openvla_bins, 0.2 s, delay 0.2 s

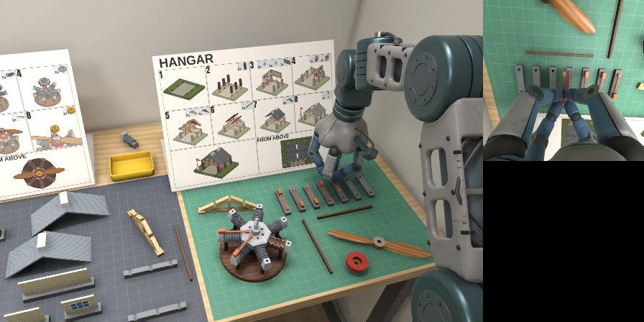R 202 23 908, -5 74 67, -90 -32 28, 11, tips 0 -15 157, 15 0 157, 0 15 158, -15 0 158. Base. Camera 688, 5 -73 -68

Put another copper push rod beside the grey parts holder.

130 131 132 128 128 128 0 128 128 128 128 129 127 128 128 128 127 129 129 128 128 128
